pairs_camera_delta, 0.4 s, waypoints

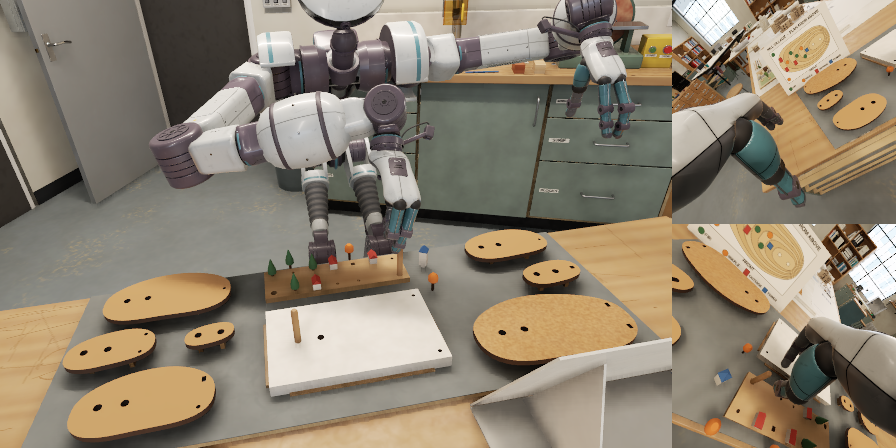R 112 28 909, -11 88 47, 16 48 -86, 14, tips 22 34 153, 23 83 155, 9 54 93. L 562 -231 1014, 6 86 51, -15 -50 85, 119, tips 21 14 152, 30 -130 154, 6 -130 154. Base. Camera 1393, -6 -86 -51

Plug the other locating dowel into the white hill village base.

R: position x=+6 y=-1 z=+7 rotation rx=+0.6 ry=+0.0 rz=-0.1 grip=+1 thumb thumb_x=+0 thumb_y=+0 thumb_z=+0 index index_x=+0 index_y=+0 index_z=+0 middle middle_x=+0 middle_y=+0 middle_z=+0 | L: position x=+0 y=+0 z=+0
